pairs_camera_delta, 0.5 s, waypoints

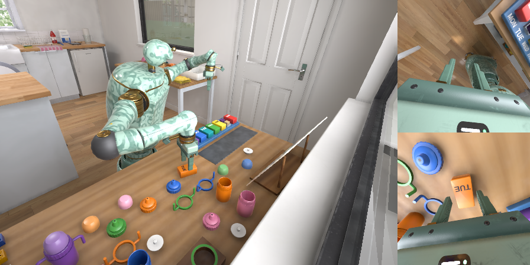R -52 134 848, -3 86 52, -48 -47 75, 57. L 73 -322 1376, -4 86 51, -17 50 -85, 39. Base. Camera 1411, 4 -86 -51

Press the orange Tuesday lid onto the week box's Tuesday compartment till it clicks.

R: position x=-1 y=+4 z=+0 rotation rx=-0.1 ry=+1.7 rz=+1.1 | L: position x=+0 y=+0 z=+0 rotation rx=+0.4 ry=+0.1 rz=+0.0 | base forward=+0 left=+0 turn_left=+0.0
